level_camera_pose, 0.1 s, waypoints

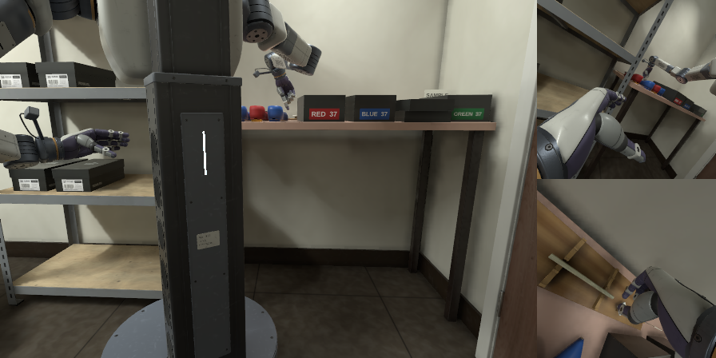R 90 -29 1514, 27 91 -31, 24 25 94, 3, tips 15 34 124, 16 60 125, 6 44 75, -10 40 66, -22 39 59. L -425 90 867, 95 23 19, 10 34 -94, 96, tips 15 12 123, 21 -106 124, 4 -106 125, -13 -107 122, -28 -104 102. Base. Camera 854, 0 21 98, 100 0 0
R522493629527591469524525594003t500500500i500500500m500500500r500500500l500500500 L394522467595523519510534406096t500500500i500500500m500500500r500500500l500500500 B500500500

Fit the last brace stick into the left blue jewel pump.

R521492629529590469519527594004t499499501i500501500 L394523467
